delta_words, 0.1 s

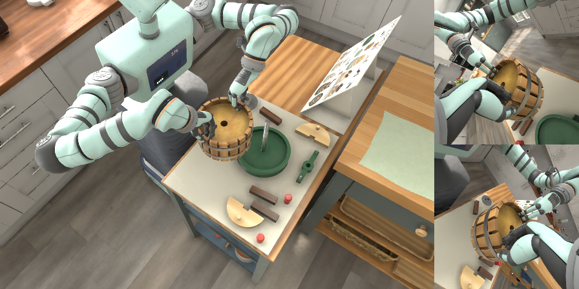R -70 680 427, 9 97 -21, 66 10 74, 3, tips 13 31 104, 20 47 105, 5 47 105. L 30 681 540, 10 99 -6, 66 -2 75, 3, tips 13 -31 104, 21 -46 105, 6 -47 105. Base. Camera 1016, -5 86 51, 100 6 0

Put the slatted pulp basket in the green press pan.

R right 48 up 9 away 22 ccw 1 close 3t504537476i496480489m498481487 L right 46 up 8 away 23 ccw 1 close 3t506463477i494522488m498520487 B500500500
